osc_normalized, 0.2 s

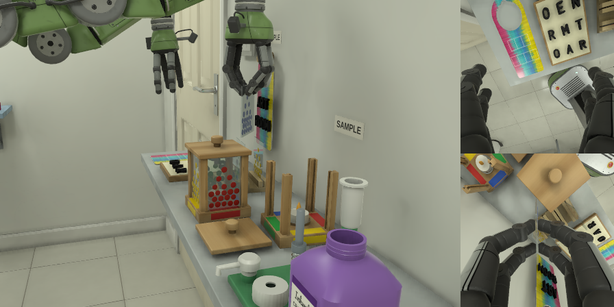R 556 -357 245, 0 0 -100, -41 91 0, 0, tips 18 -7 146, 18 6 146, -18 6 146, -18 -7 146. L 617 -1 219, 6 -8 -99, -71 -70 1, 126, tips 18 74 147, 18 -74 147, -18 -74 147, -18 74 147. Camera -69 -959 333, 67 70 -25, 72 -69 1

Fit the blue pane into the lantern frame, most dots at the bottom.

[-0.046, -0.320, 0.000, -0.003, -0.006, -0.545, 1.00, 0.000, 0.000, 0.000, 0.000, 0.000, 0.000, 0.000, 0.000, 0.000, 0.000, 0.000, 0.000, 0.001, -0.004, 0.000, 0.000, 0.000, 0.000, -1.00, 0.000, 0.000, 0.000, 0.000, 0.000, 0.000, 0.000, 0.000, 0.000, 0.000, 0.000, 0.000]
